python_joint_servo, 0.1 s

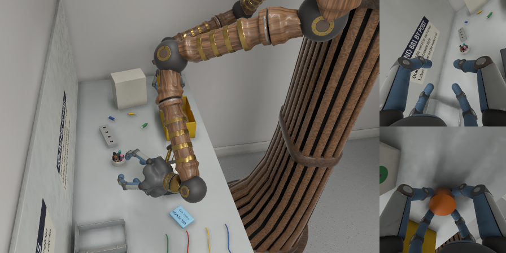R joints 83 49 -114 94 46 -75 -158, 524 -419 31, 0 0 -100, -100 -7 0, 68, tips 0 -43 179, 45 0 179, 0 44 179, -45 0 179. L joints -15 70 138 103 -20 -115 -66, 609 307 199, 73 -57 -37, -63 -78 -4, 79, tips 0 50 179, 50 0 179, 0 -49 179, -50 0 179. Torso joints 580. Base. Camera 448 1104 1100, -3 -76 -65, -100 -1 5
right.servo_j([1.457, 0.854, -1.987, 1.636, 0.797, -1.304, -2.766])
right.gripper.move(0.068)
right.move_thumb(0.000, -0.043, 0.179)
right.move_index(0.045, 0.000, 0.179)
right.move_middle(0.000, 0.044, 0.179)
right.move_ring(-0.045, 0.000, 0.179)
left.servo_j([-0.257, 1.217, 2.414, 1.806, -0.341, -2.001, -1.146])
left.gripper.move(0.079)
left.move_thumb(0.000, 0.050, 0.179)
left.move_index(0.050, 0.000, 0.179)
left.move_middle(0.000, -0.049, 0.179)
left.move_ring(-0.050, 0.000, 0.179)
torso.move(0.580)
base.move(0.000, 0.000, 0.000)

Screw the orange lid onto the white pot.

right.servo_j([1.458, 0.854, -1.988, 1.636, 0.796, -1.304, -2.766])
right.gripper.move(0.059)
right.move_thumb(0.000, -0.038, 0.179)
right.move_index(0.040, 0.000, 0.179)
right.move_middle(0.000, 0.039, 0.179)
right.move_ring(-0.040, 0.000, 0.179)
left.gripper.move(0.080)
left.move_ring(-0.051, 0.000, 0.179)
